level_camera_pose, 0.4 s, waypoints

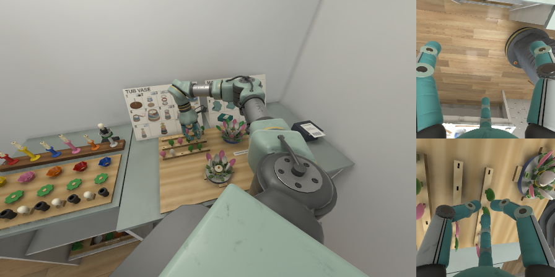R -65 496 519, 25 95 -18, -8 -17 -98, 19, tips 0 -17 146, 15 9 147, -15 9 146. L -620 272 -7, 0 100 0, 63 0 78, 142, tips 0 82 147, 71 -41 147, -71 -41 147. Base. Head -51 45. Camera 612, 0 70 71, 100 0 0
R484624380525595482492483402019t500500500i500500500m500500500 L345568248500600500563500578142t500500500i500500500m500500500 B500500500 E500500

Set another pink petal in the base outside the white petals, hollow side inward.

R469628404498600505526505404019i500500499
